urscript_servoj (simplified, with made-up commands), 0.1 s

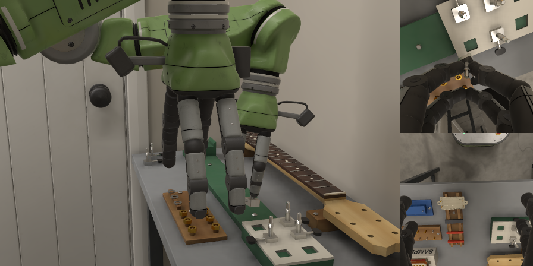R joints -16 -51 94 73 115 154 41, 372 -115 1055, 0 0 -100, 0 100 0, 126, tips 18 -74 147, 18 74 147, -18 74 147, -18 -74 147. L joints -8 -1 63 35 137 136 -152, 500 106 954, -19 -11 -98, -34 -92 17, 2, tips 19 9 147, 18 -9 147, -18 -6 145, -18 5 145. Torso joints 829. Base. Camera 258 -579 1222, 23 94 -24, 97 -24 0
right: servoj([-0.2789, -0.8903, 1.6342, 1.2658, 1.9991, 2.6911, 0.7080])
right: rq_move(0)
right: set_thumb([0.018, -0.074, 0.147])
right: set_index([0.018, 0.074, 0.147])
right: set_middle([-0.018, 0.074, 0.147])
right: set_ring([-0.018, -0.074, 0.147])
left: servoj([-0.1359, -0.0143, 1.0919, 0.6134, 2.3974, 2.3672, -2.6582])
left: rq_move(251)
left: set_thumb([0.019, 0.009, 0.147])
left: set_index([0.018, -0.009, 0.147])
left: set_middle([-0.018, -0.006, 0.145])
left: set_ring([-0.018, 0.005, 0.145])
set_torso([0.829])
set_base([0.000, 0.000, 0.0000])

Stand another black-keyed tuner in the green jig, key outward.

right: servoj([-0.2794, -0.8917, 1.6346, 1.2670, 1.9992, 2.6918, 0.7082])
left: servoj([-0.1583, 0.0385, 1.0120, 0.5987, 2.4681, 2.2882, -2.7074])
left: rq_move(255)
left: set_thumb([0.019, 0.000, 0.142])
left: set_index([0.018, 0.005, 0.141])
left: set_middle([-0.018, 0.005, 0.140])
left: set_ring([-0.018, -0.005, 0.141])
set_base([0.000, 0.000, -0.0002])
